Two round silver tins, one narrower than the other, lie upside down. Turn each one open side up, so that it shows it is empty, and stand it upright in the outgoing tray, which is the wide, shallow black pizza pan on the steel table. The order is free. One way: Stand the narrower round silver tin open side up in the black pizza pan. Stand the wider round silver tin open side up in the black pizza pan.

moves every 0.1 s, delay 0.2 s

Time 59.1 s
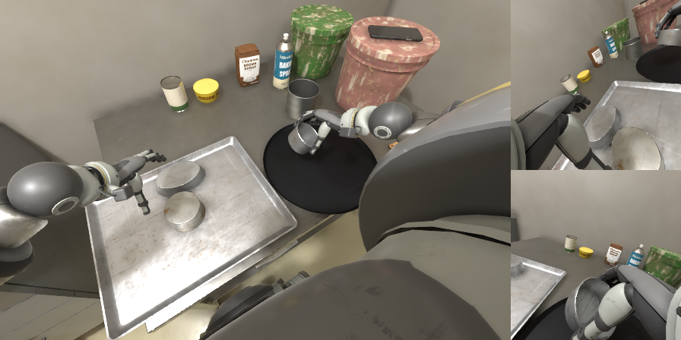C557 R538610348457590499465484592075t513493604i517579605m503581605r489577602l477574592e621555274 L446608309518598503495504400080t512526594i517396594m503395596r489394592l476400576e387569223

R535512511500506485500 L511508496503507517500
R532515510499505486500 L511508496502507517500
R526520508499505486500 L511509496502507518500
R519526506499505486500 L511509496503507518500
R509529504499505488500 L510510496503507517500
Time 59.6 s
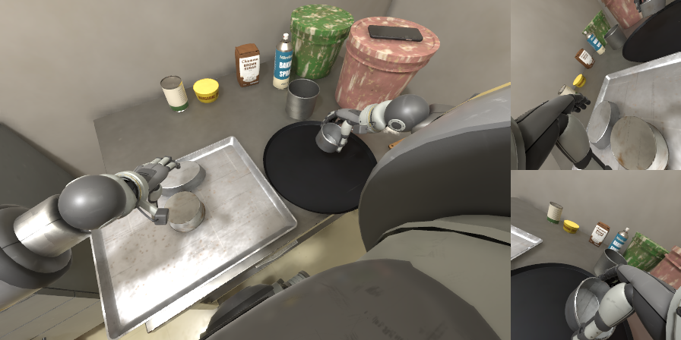C557 R558617354481598501471494596075t513493604i517579605m503581605r489577602l477574592e621554273 L450613307487599508481505402080t512526594i517396594m503395596r489394592l476400576e392573230

R502529502500504490500 L509512497503507517500
R499524500500502494500 L507515498502507516500
R499516499500501497500 L505516498502507515500e508505510
R500511499t499522503i499489501m501489500 L502514498502505512500
R500508500 L501510499501503508500
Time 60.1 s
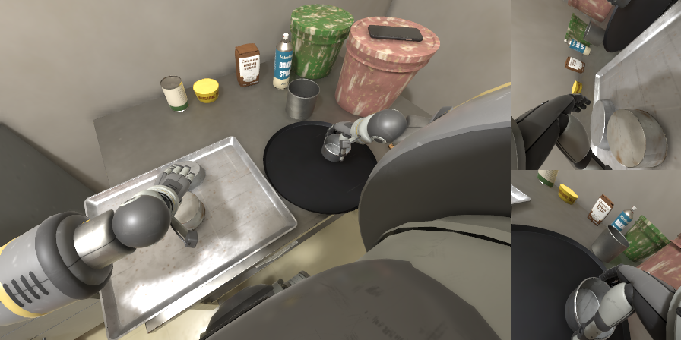C557 R562631355499600500477500597075t513493604i517579605m503581605r489577602l477574592e618560278 L454619305458589517467502406080t512526594i517396594m503395596r489394592l476400576e397577235

L500505500500502504500
L501502500500501502500
hold
hold
Rt499516503i499492501m501491500r501497501l500501500 L500509500t500498501i500500501m500502502r500502501l500502502
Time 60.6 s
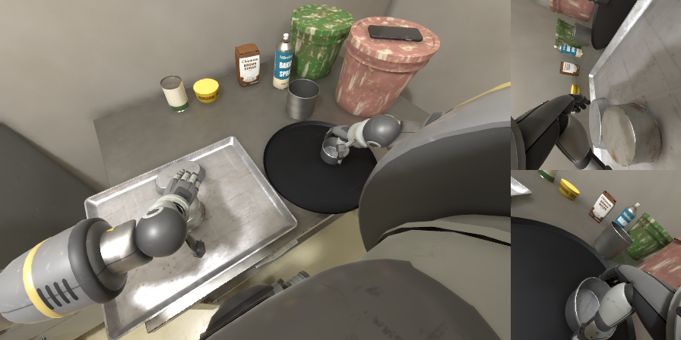C557 R562633355500600500478500597075t513492604i517579605m503581605r489577602l477574592e618561278 L455622305449584520462500407080t512526594i517396594m503395596r489394592l476400576e398578237

R500501499t500505501i500497500m500497500r500499500 L500518500t500495503i500504503m500506504r500505504l501505505
R500501499500500500500t500500499i500501500m500501500r500501500 L500523500
Rt500500499 L500523501i500506504m500506504r500505503l500505504
Ri500501500m500501500r500501500l500501500 L499521500t500498501i500504503m500505503r500506503l500504503e503505497
Rt500499500i500501500m500501500r500502500 L499517500501499499500t500498501i500504503m500505503r500505503l500504503e503503498
